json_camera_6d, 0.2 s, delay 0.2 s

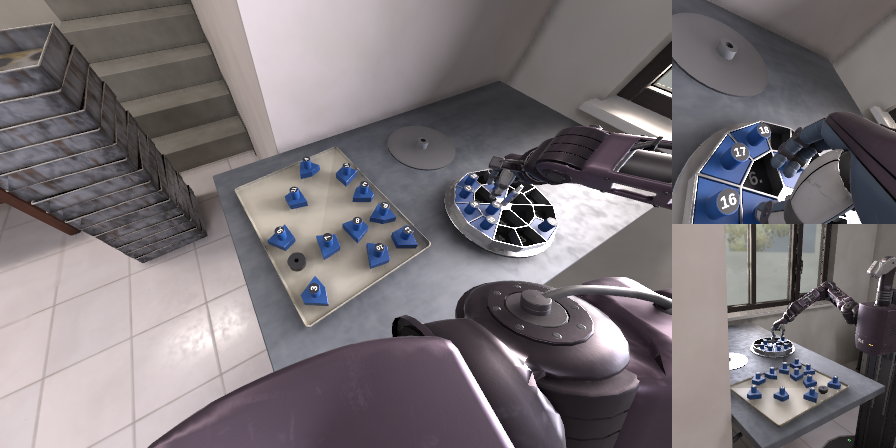R 367 -84 519, 2 53 85, 39 -79 48, 30, tips 13 18 105, 20 60 106, 5 61 106, -8 34 55, -18 33 50. Base. Head -20 57. Camera 516, 0 -54 -84
{"arm": {"position": [0.367, -0.084, 0.519], "rotation": [-0.922, -0.318, 0.219, 0.386, -0.786, 0.483], "gripper": 0.030, "thumb": [0.013, 0.018, 0.105], "index": [0.020, 0.060, 0.106], "middle": [0.005, 0.061, 0.106], "ring": [-0.008, 0.034, 0.055], "little": [-0.018, 0.033, 0.050]}, "base": [0.000, 0.000, 0.000], "head": [-0.350, 1.002]}

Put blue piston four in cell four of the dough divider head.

{"arm": {"position": [0.273, -0.114, 0.539], "rotation": [-0.982, 0.165, -0.096, -0.191, -0.827, 0.528], "gripper": 0.030, "thumb": [0.013, 0.017, 0.105], "index": [0.020, 0.061, 0.106], "middle": [0.005, 0.061, 0.106], "ring": [-0.008, 0.034, 0.055], "little": [-0.017, 0.033, 0.049]}, "base": [0.000, 0.000, 0.000], "head": [-0.349, 1.002]}
